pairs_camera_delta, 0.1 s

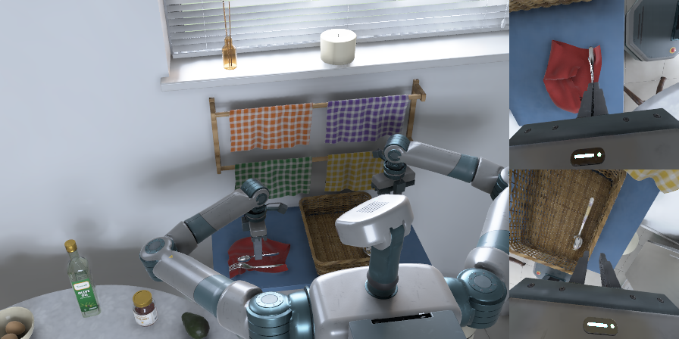R 441 148 1839, 5 82 58, 94 -24 26, 26. L 11 279 1840, 4 81 58, 13 58 -81, 2. Base. Camera 1364, -5 -81 -58

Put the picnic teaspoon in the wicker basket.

R: position x=+9 y=+1 z=-3 | L: position x=+4 y=-12 z=-7 rotation rx=-0.1 ry=-1.4 rz=-1.0 grip=-2 | base forward=+0 left=+0 turn_left=+0.0
